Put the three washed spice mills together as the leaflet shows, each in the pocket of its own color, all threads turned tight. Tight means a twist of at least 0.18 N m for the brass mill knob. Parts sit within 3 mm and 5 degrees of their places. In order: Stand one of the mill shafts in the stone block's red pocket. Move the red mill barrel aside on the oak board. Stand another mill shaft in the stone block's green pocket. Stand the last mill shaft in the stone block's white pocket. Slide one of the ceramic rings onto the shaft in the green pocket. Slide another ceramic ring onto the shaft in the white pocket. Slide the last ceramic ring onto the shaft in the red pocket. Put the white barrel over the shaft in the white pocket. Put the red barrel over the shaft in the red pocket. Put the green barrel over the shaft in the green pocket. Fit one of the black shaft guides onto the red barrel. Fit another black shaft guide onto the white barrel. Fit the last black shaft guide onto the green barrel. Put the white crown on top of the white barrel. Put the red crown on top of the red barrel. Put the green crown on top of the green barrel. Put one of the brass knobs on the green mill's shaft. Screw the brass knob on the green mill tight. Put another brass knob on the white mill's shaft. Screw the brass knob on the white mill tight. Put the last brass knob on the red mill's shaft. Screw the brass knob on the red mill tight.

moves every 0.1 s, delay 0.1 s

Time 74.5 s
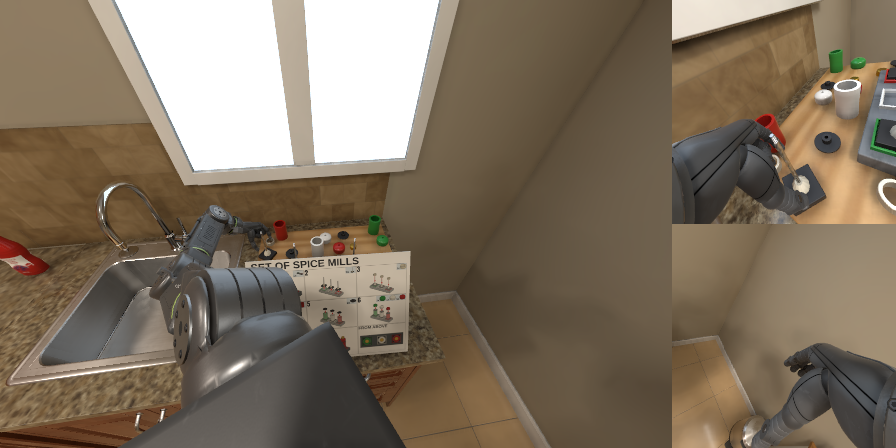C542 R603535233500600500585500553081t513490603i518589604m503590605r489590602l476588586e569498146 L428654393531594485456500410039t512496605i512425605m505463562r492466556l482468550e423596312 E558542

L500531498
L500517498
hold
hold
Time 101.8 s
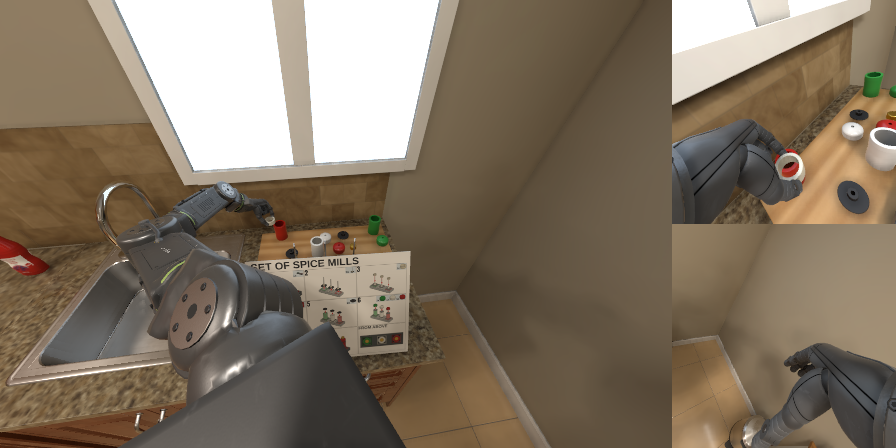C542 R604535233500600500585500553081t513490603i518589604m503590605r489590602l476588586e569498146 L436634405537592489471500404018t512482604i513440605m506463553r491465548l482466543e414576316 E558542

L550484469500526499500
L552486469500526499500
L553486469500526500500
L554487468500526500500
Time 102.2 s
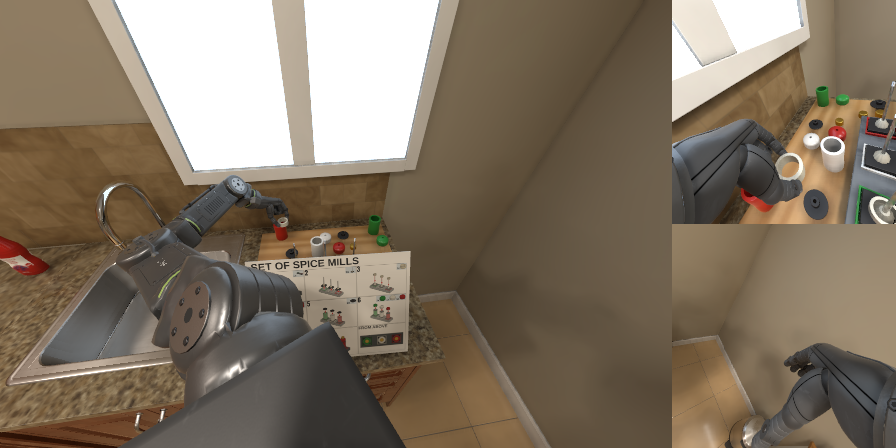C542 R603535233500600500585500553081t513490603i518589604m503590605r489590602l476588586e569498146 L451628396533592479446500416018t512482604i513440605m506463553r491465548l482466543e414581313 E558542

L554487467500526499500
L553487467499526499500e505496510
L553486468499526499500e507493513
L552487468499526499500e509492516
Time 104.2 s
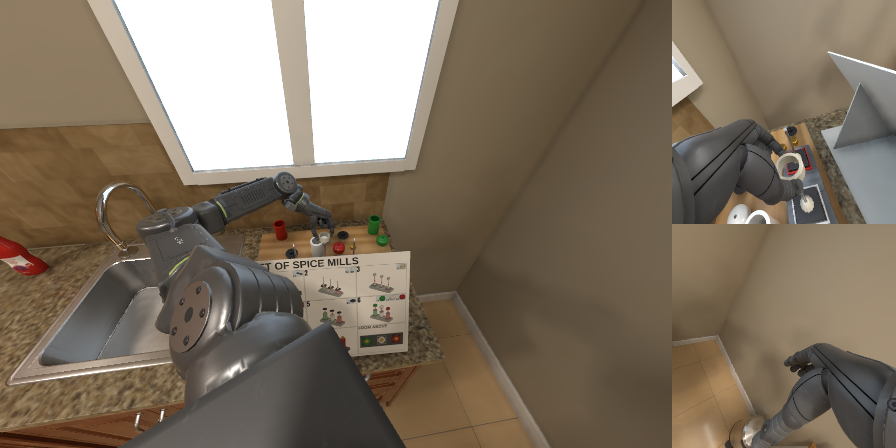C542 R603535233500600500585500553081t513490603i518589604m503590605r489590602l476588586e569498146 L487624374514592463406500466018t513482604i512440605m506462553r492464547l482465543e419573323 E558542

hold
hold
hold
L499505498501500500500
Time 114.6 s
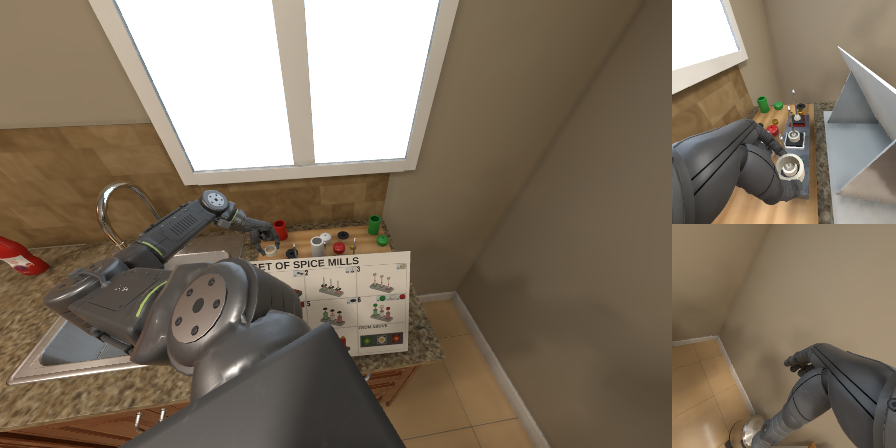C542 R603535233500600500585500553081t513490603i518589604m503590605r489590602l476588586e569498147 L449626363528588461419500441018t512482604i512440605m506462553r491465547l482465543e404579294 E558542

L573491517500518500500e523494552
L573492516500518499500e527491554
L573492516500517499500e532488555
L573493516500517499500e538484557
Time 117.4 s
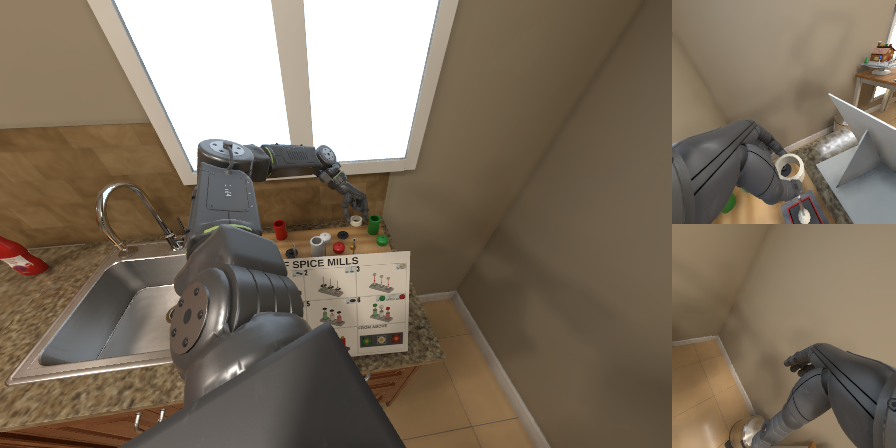C542 R603535233500600500585500553081t513490603i518589604m503590605r489590602l476588586e568498146 L512610378504588452400500491018t513482604i512440605m506462553r491464547l482465543e443550344 E558542

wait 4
L499499498
hold
hold
L499498497
L499498495
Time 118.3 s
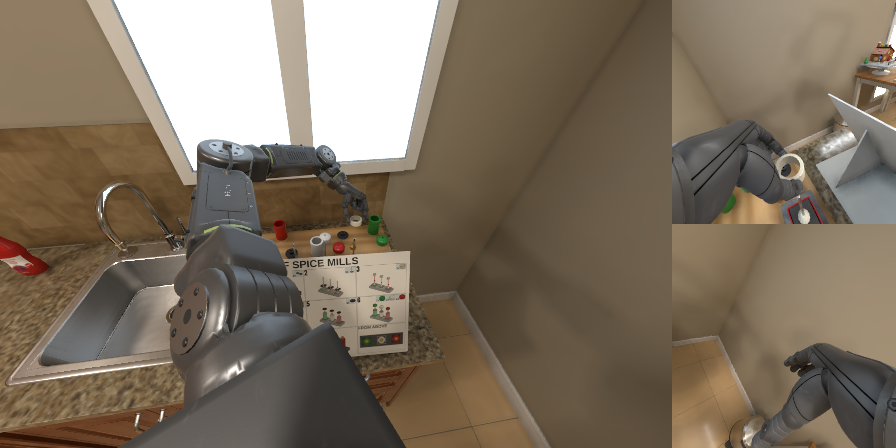C542 R603535233500600500585500553081t513490603i518589604m503590605r489590602l476588586e568498146 L512610378504588452400500491018t513482605i512440605m506462553r491464547l481464542e443551343 E558542

L499499490500499501500
L501499483501498503500
L506499476503498503500
L513497472506497502500e480525488
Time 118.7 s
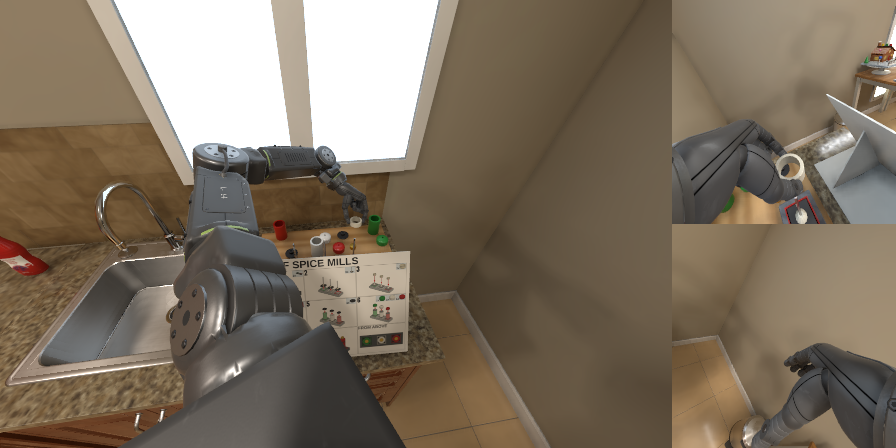C542 R603535233500600500585500553081t513490603i518589604m503590605r489590602l476588586e568498146 L512610376504588452400499491018t513482605i512440605m506462553r491464547l481464542e440552342 E558542

L519495472507497499500e485529490
L520494477506498498500e490526492
L515495484504499497500
hold
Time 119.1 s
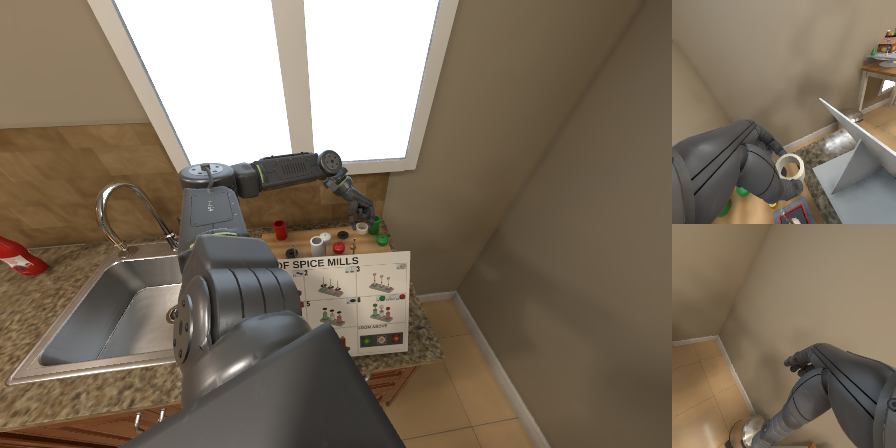C542 R603535233500600500585500553081t513490603i518589604m503590605r489590602l476588586e568498146 L517609368504591458401499487018t513482605i512440605m506462553r491464547l481464542e435561339 E558542

L503498496
hold
hold
hold
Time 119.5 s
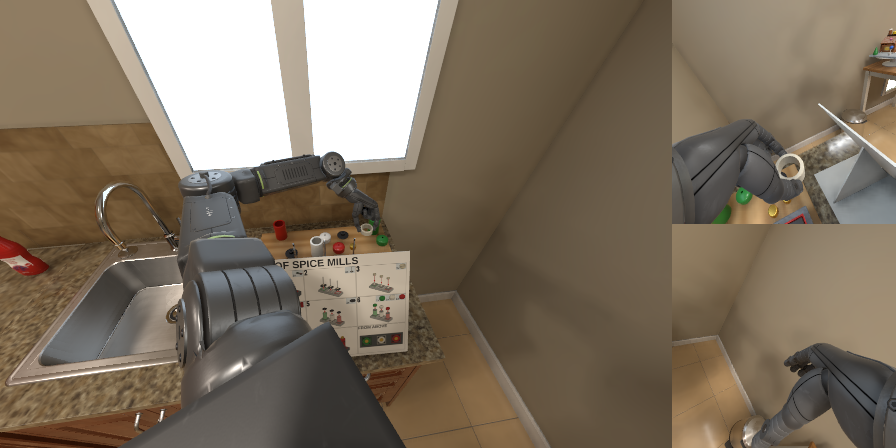C542 R603535233500600500585500553081t513490603i518589604m503590605r489590602l476588586e568498146 L519608366506591459401501487018t513482605i512440605m506462553r491464547l481464542e434563338 E558542

hold
Le501509499
Le502520497
Le502527495
Le504526496
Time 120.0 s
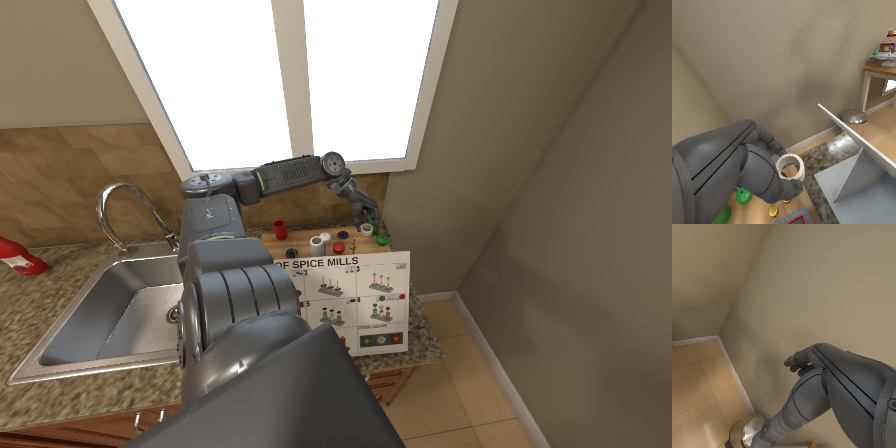C542 R603535233500600500585500553081t513490603i518589604m503590605r489590602l476588586e568498146 L519608367506591459401501487018t513482605i512440605m506462553r491464547l481464542e434565338 E558542

hold
hold
hold
hold
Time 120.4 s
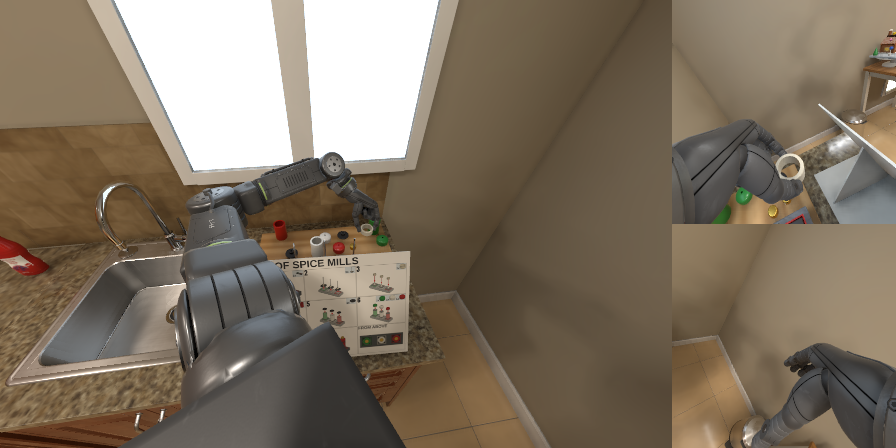C542 R603535233500600500585500553081t513490603i518589604m503590605r489590602l476588586e568498146 L519608366506591459401501487018t513482605i512440605m506462553r491464547l481464542e435572337 E558542

L497504502
L495510506499501500500e503495503
L491519512497502500500e506493505
L487526518496502500500e510498506
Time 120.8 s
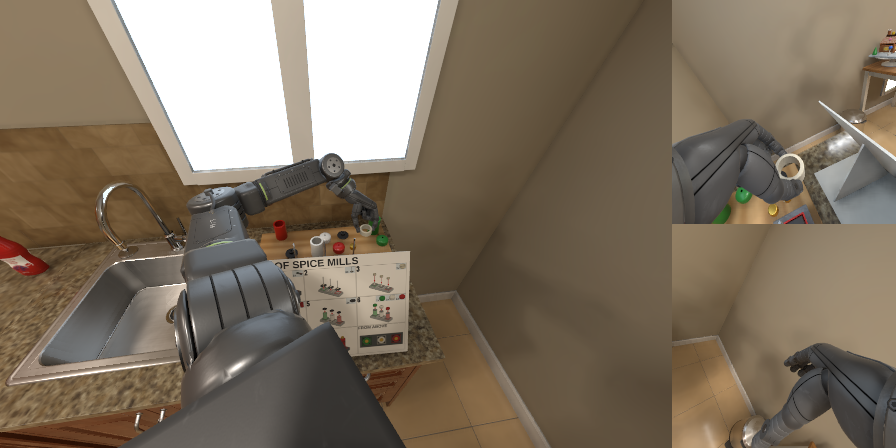C542 R603535233500600500585500553081t513490603i518589604m503590605r489590602l476588586e568498146 L518610368506591459401501488018t513482605i512440605m506462553r491464547l481464542e435572337 E558542

L485531522495502500500e516508506
L485532522495502499500e519514506
L488527518496502499500e518512505
L491520513497502500500e516510504
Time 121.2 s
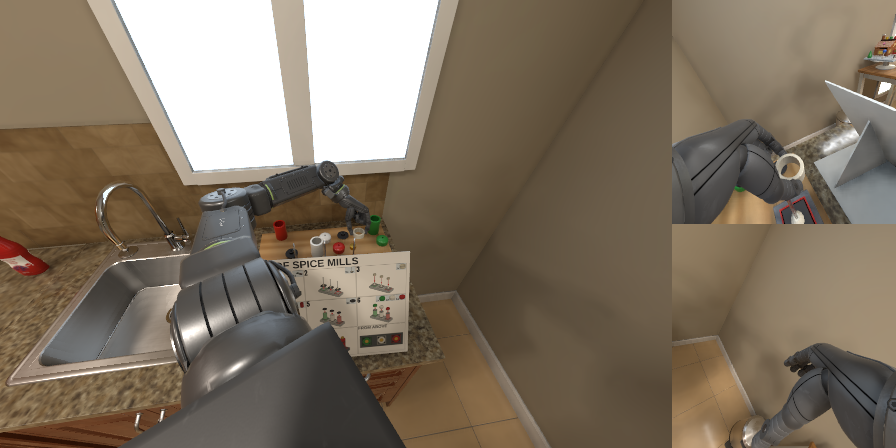C542 R603535233500600500585500553081t513490603i518589604m503590605r489590602l476588586e568498146 L514620374505588453400501490018t513482605i512440605m506462553r491464547l481464542e439573339 E558542

hold
L497504502
hold
hold
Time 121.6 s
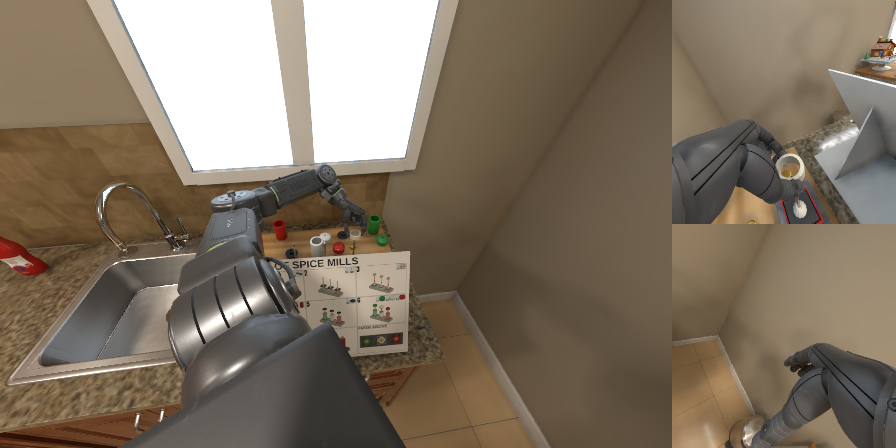C542 R603535233500600500585500553081t513490603i518589604m503590605r489590602l476588586e568498146 L512624377504587451400500492018t513482605i512440605m506462553r491464547l481464542e443576340 E558542

hold
hold
L500506498e502501501
L500515498e504503501
L499528499e508510500
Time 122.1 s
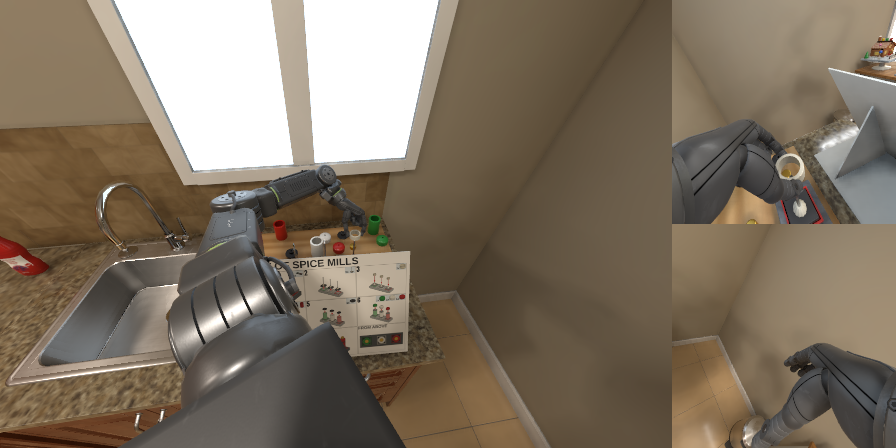C542 R603535233500600500585500553081t513490603i518589604m503590605r489590602l476588586e568498146 L512625377504587451400500492018t513482605i512440605m506462553r491464547l481464542e443576340 E558542

L499538499
L499546499
L500549499
L500549498
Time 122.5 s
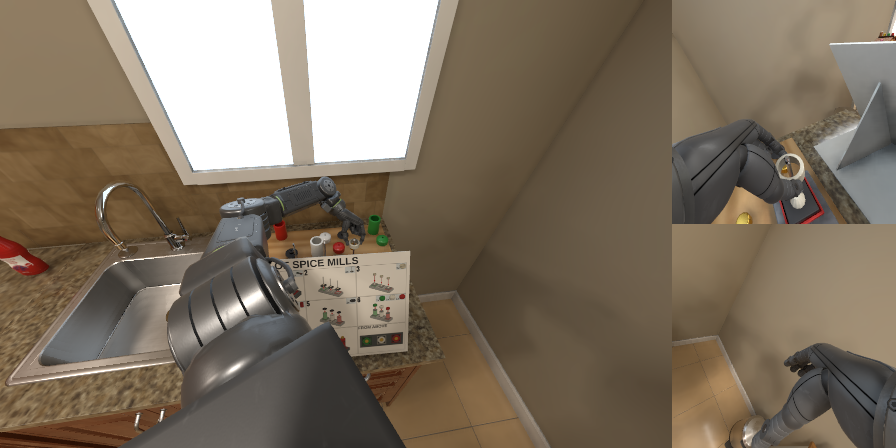C542 R603535233500600500585500553081t513490603i518589604m503590605r489590602l476588586e568498146 L512637378505587451400500491018t513482605i512440605m506462553r491464547l481464542e447580340 E558542

L500546498501500500500
L499538498
L499529498
L499521499
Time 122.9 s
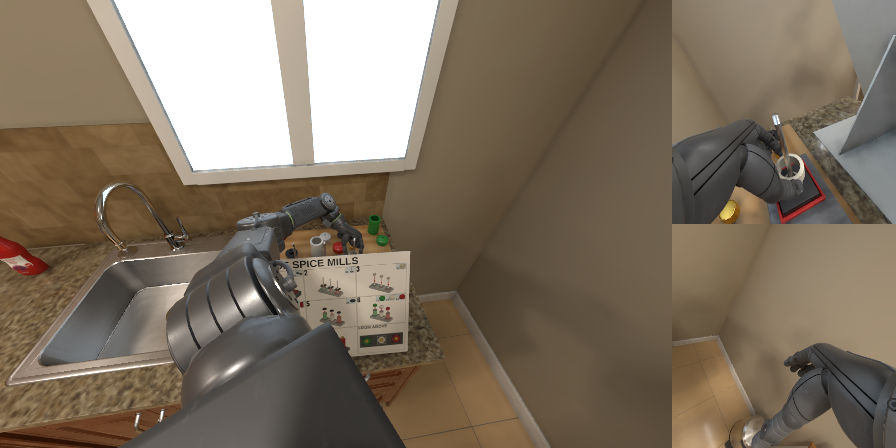C542 R603535233500600500585500553081t513490603i518589604m503590605r489590602l476588586e568498146 L512651377505587451400501491018t513482605i512440605m506462553r491464547l481464542e453589338 E558542

L500515498t500484496
L500510499
hold
hold
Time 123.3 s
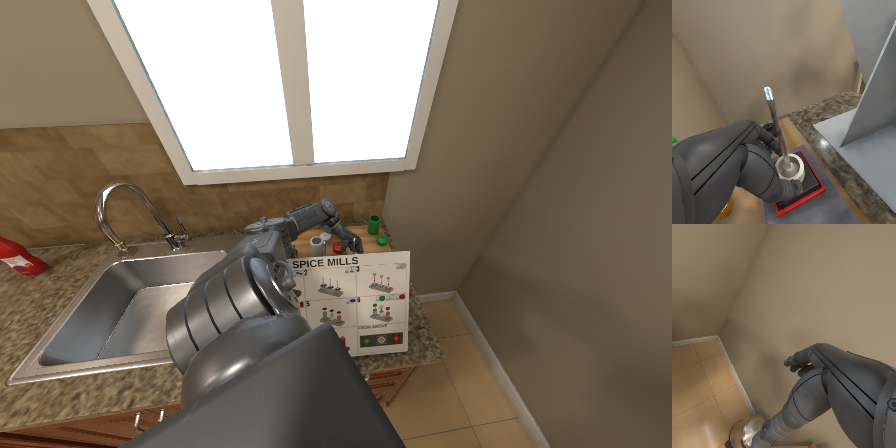C542 R603535233500600500585500553081t513490603i518589604m503590605r489590602l476588586e568498146 L512657377505587451400501492018t512482605i512440605m506462553r491464547l481464542e457592337 E558542

L499499498
hold
hold
hold
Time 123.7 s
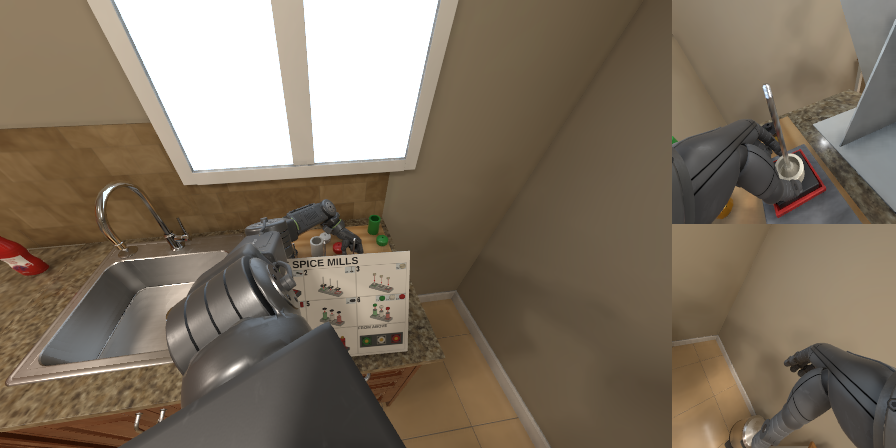C542 R603535233500600500585500553081t513490603i518589604m503590605r489590602l476588586e568498146 L512657377504587452400500491018t512482605i512440605m506462553r491464547l481464542e458592337 E558542

Lt501492499i501508499
Lt499500500i500501500
Lt500501500i500499500
Lt500502500i500499500
Lt500502500i500498500
Lt500503500i500498500
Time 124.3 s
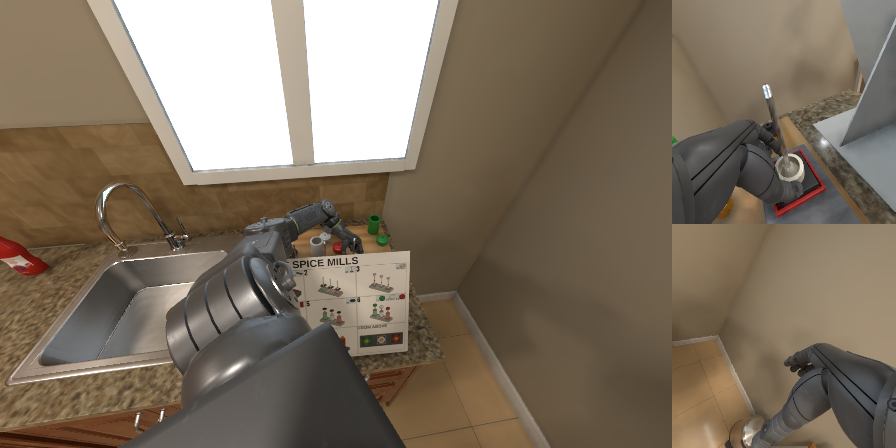C542 R603535233500600500585500553081t513490603i518589604m503590605r489590602l476588586e568498146 L512657377504587452400500492022t512484605i512438606m506462553r491464547l481464542e457592337 E558542

Lt500503500i500496500m500501503r500501503l500501503
Li500497500m500501506
Lt501501500m500502506r500502506l500501503
Lm500500505r500501503l501502503
Li501500500m500500504l501502503
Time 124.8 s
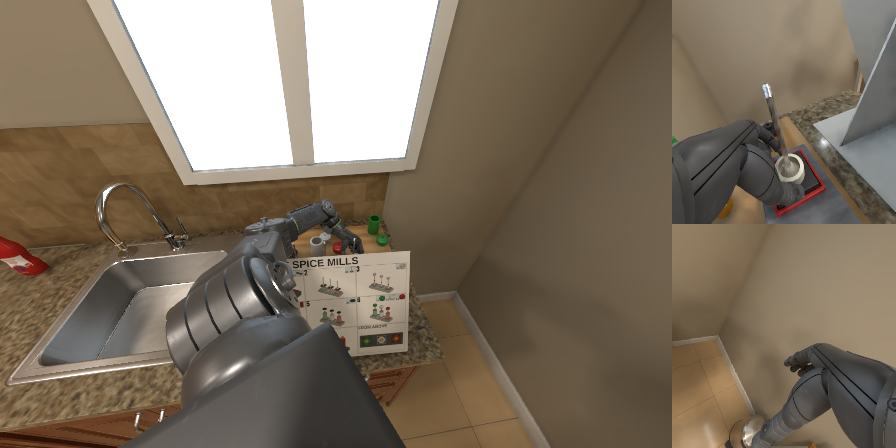C542 R603535233500600500585500553081t513490603i518589604m503590605r489590602l476588586e568498146 L512657377504587452400500492025t512487605i512434606m506464558r491465550l481466545e457592337 E558542

Lr500500502l501501503
Ll500500503
Ll500500502
Lr500500502
hold
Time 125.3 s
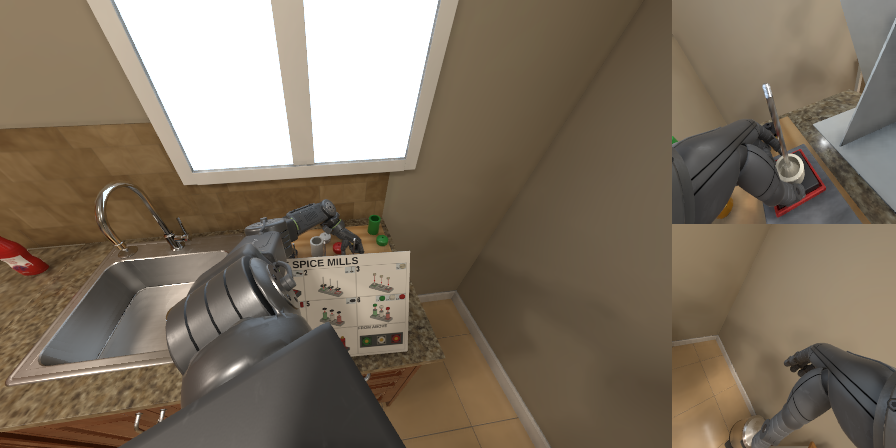C542 R603535233500600500585500553081t513490603i518589604m503590605r489590602l476588586e568498146 L512657377504587452400500492025t513487605i513434606m506464562r491466555l482467550e457592337 E558542

hold
hold
L500499500
hold
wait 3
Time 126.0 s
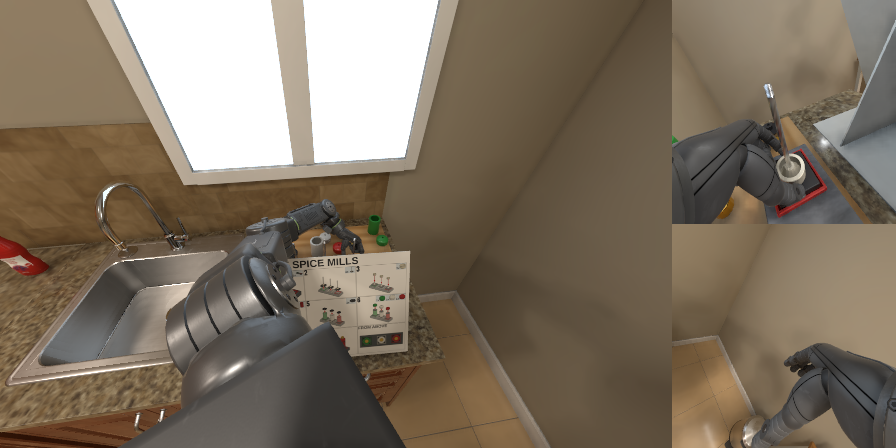C542 R603535233500600500585500553081t513490603i518589604m503590605r489590602l476588586e568498146 L512657378504587452400500492025t513487605i513434606m506464562r491466555l482467550e458592337 E558542

hold
Le501494503
Le501490505
L499499499
Le501492505
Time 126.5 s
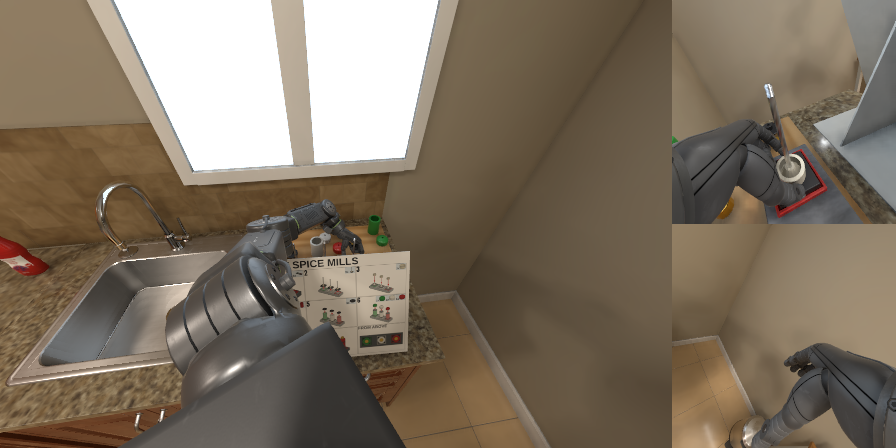C542 R603535233500600500585500553081t513490603i518589604m503590605r489590602l476588586e568499146 L512657378504587451400500492025t513487605i513434606m506464562r491466555l482467550e458591338 E558542

hold
hold
hold
hold
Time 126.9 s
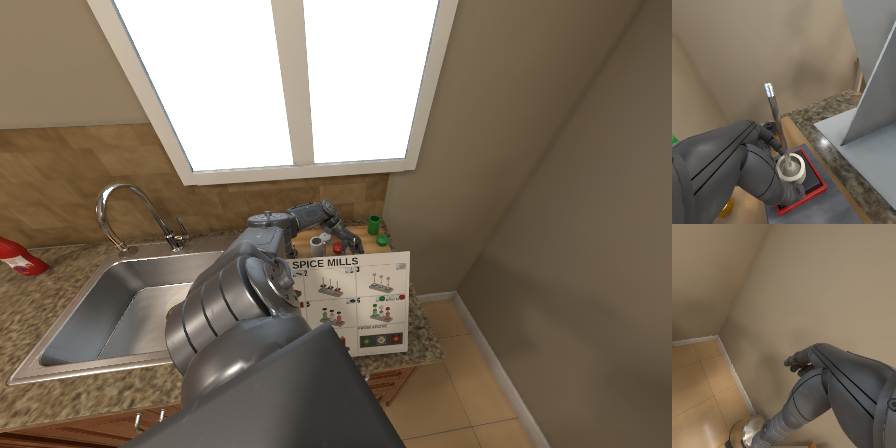C542 R603535233500600500585500553081t513490603i518589604m503590605r489590602l476588586e568498146 L512657378504587451400500492025t513487605i513434606m506464562r491466555l482467550e458589339 E558542

hold
L500492499t500505500i500495500
L499485499t500509500i500491500
L494482501501497500500
L487483504502493500500
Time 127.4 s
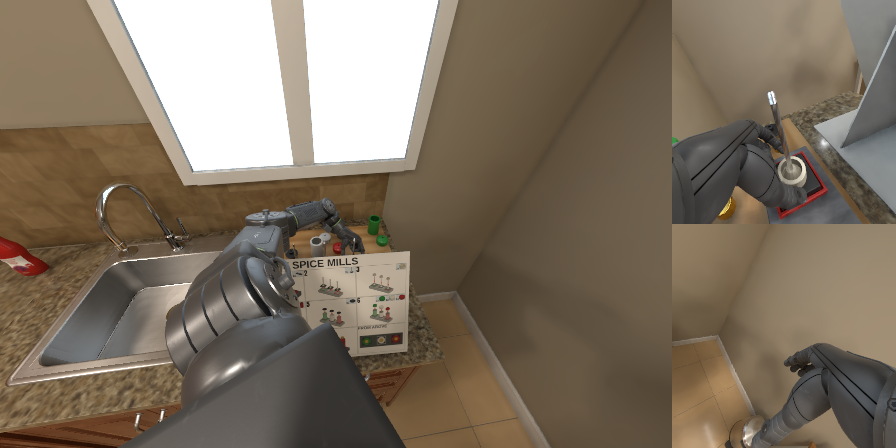C542 R603535233500600500585500553081t513490603i518589604m503590605r489590602l476588586e568498146 L511655378504587452400500491034t513493605i513428606m506464562r491466555l482467550e457588339 E558542

L478486509503488500500
L470489513505484500500
L464490516505480501500
L461490517506478502500
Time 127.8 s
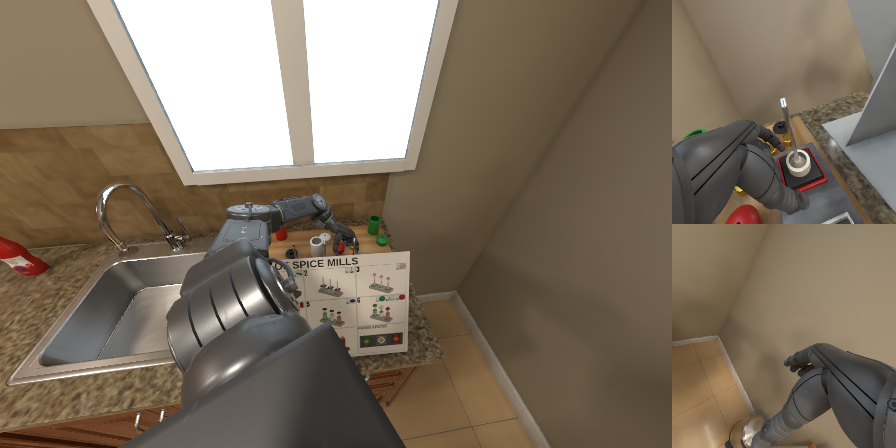C542 R603535233500600500585500553081t513490603i518589604m503590605r489590602l476588586e568498146 L505651381510589456402501479039t513496605i513425606m506464562r491466555l482467550e448583339 E558542

L461490518506478502500
L462490518506478502500
L464491517505479503500e480466499
L466491515505480503500e483470499
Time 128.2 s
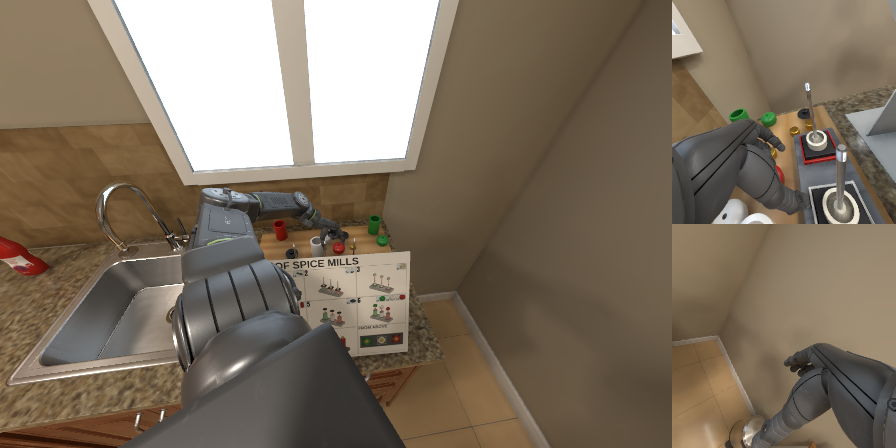C542 R603535233500600500585500553081t513490603i518589604m503590605r489590602l476588586e569498146 L493648388518592465411501455039t513496605i513425606m506464562r491466555l482467550e437573338 E558542

L468493513504481503500e483479495
L468493513504482503500e481487490
L470493512504483503500e480496488
L475493510503486503500e483500489
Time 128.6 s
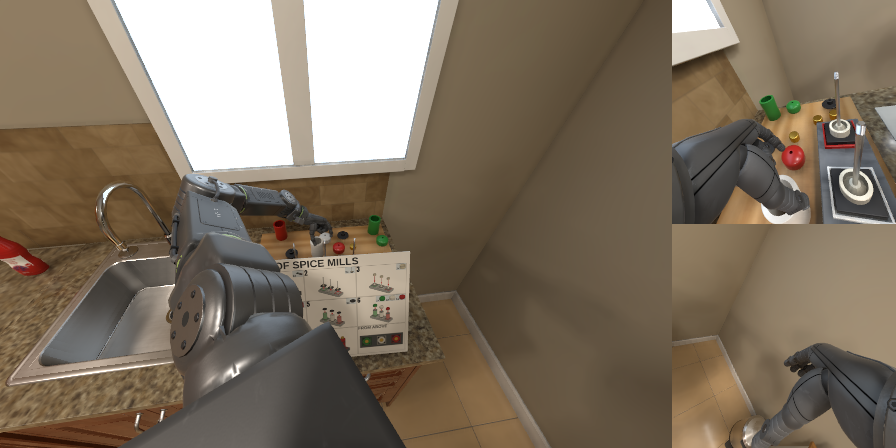C542 R603535233500600500585500553081t513490603i518589604m503590605r489590602l476588586e568498146 L483646393522594473422500438039t513496605i513425606m506464562r491466555l482467550e431564336 E558542

L482495507502491502500e488500490
Le495501496
L496498501501498501500
hold
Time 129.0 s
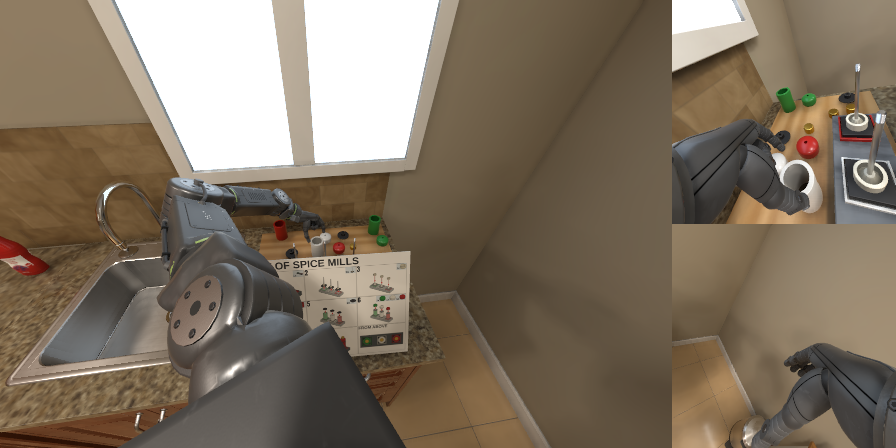C542 R603535233500600500585500553081t513490603i518589604m503590605r489590602l476588586e569498146 L478645396522595478428500430039t513496605i513425606m506464562r491466555l482467550e427564333 E558542

hold
hold
L499508498e503507501
L499517497e505514501
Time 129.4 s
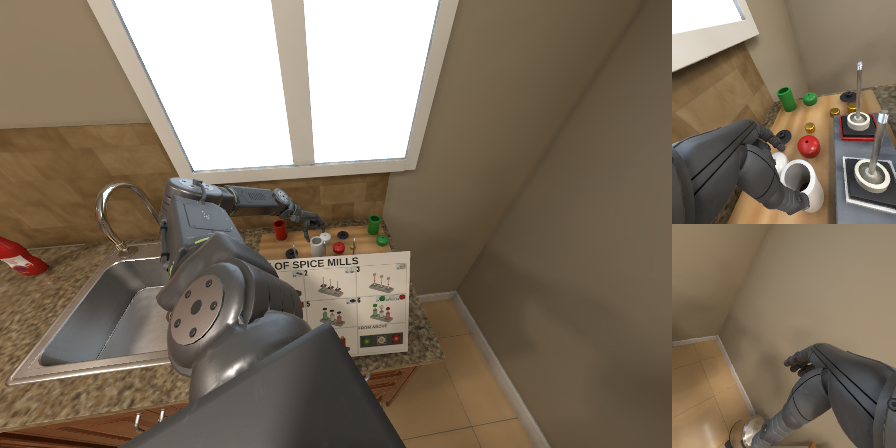C542 R603535233500600500585500553081t513490603i518589604m503590605r489590602l476588586e568498146 L478645396522595478429500430039t513496605i513425606m506464562r491466555l482467550e426564333 E558542

L500523498e506521499
L501523498e506524499
L501517498
hold
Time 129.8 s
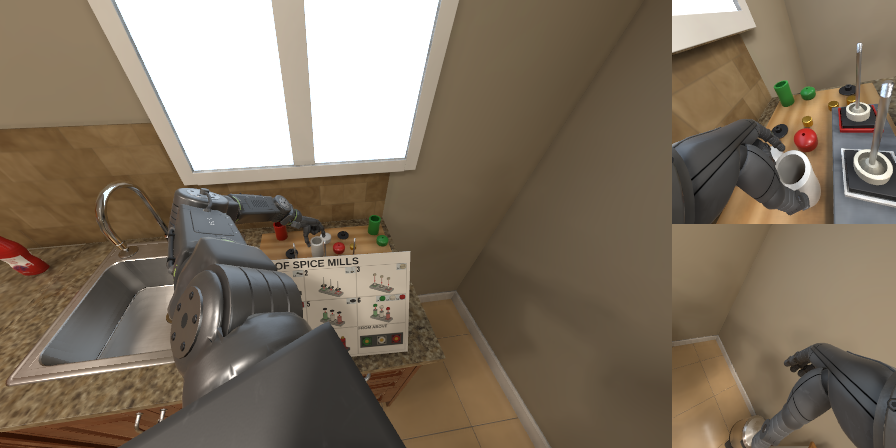C542 R603535233500600500585500553081t513490603i518589604m503590605r489590602l476588586e569498146 L478652396522595478429500430039t513496605i513425606m506464562r491466555l482467550e428570333 E558542

hold
hold
hold
hold
